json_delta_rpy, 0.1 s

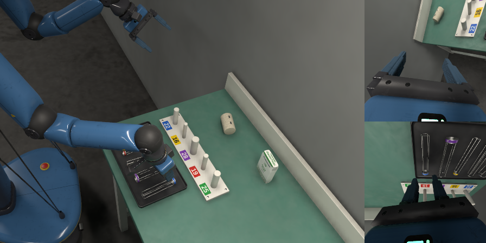R 558 -437 957, 27 9 -96, -42 91 -3, 36. L 639 15 1125, 71 -25 -66, -71 -21 -67, 94. Camera 367 -1010 1924, 24 60 -76, 96 -28 8

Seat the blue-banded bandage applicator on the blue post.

{"right": {"position": {"x": 5.3, "y": 1.7, "z": -14.5}, "rotation": {"roll": 0.7, "pitch": -0.2, "yaw": -2.3}}}
